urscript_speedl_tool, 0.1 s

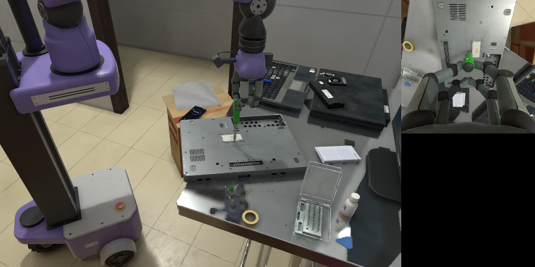R 112 433 639, -1 100 -1, -15 1 99, 12, tips 18 -13 145, 18 15 145, -18 4 145, -18 -5 145. Camera 1311, -1 64 77, 100 1 0

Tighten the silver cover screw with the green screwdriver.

speedl(in_tool([-0.005, 0.017, 0.010, 0.02, 0.00, -0.97]), a=5)
rq_move(255)
set_thumb([0.000, 0.000, 0.000])
set_index([0.000, 0.000, 0.000])
set_middle([0.000, 0.000, 0.000])
set_ring([0.000, 0.000, 0.000])
